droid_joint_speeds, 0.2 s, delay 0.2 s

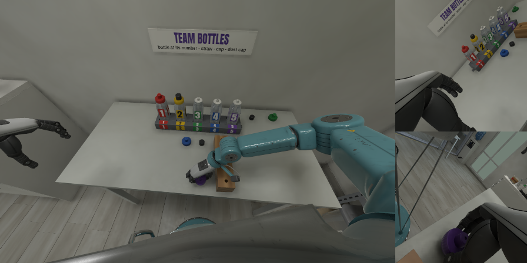R joints 67 39 -104 111 66 -33 -16, 318 -56 39, 0 0 -100, 0 100 0, 44, tips 15 13 124, 21 72 125, 3 71 125. L joints 113 96 -103 125 88 -58 5, 397 373 293, 0 0 -100, -90 43 0, 85, tips 15 3 124, 21 -97 125, 4 -97 125. Torso joints 352. Base. Camera 127 -13 622, 61 -11 -78, -18 -98 0

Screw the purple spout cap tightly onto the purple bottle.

[0.47, 0.25, 0.13, 0.35, 0.72, -0.34, -0.43, 0.70, 0.000, 0.000, 0.000, 0.000, 0.000, 0.000, 0.000, 0.000, 0.000, 0.00, 0.00, 0.00, 0.00, 0.00, 0.00, 0.00, 0.12, 0.000, 0.000, 0.000, 0.000, 0.000, 0.000, 0.000, 0.000, 0.000, 0.000, 0.000, 0.000, 0.00]
